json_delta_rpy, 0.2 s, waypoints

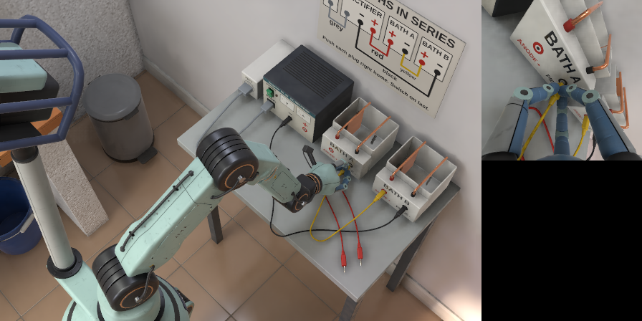R 625 -114 899, 86 -4 -51, 21 -88 43, 3, tips 0 -13 145, 2 1 144, -12 7 146. Base. Camera -132 -551 2391, 33 39 -86, 71 -70 -4

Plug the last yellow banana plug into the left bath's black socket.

{"arm": {"position": {"x": 10.1, "y": 0.4, "z": 0.1}, "rotation": {"roll": 0.0, "pitch": -0.1, "yaw": 0.0}, "grip": 0.07, "thumb": {"thumb_x": -1.0, "thumb_y": 22.0, "thumb_z": -14.0}, "index": {"index_x": -15.0, "index_y": -8.4, "index_z": -11.4}, "middle": {"middle_x": 23.5, "middle_y": -20.5, "middle_z": -20.5}}, "base": {"forward": 0.1, "left": 0.0, "turn_left": 0.0}}
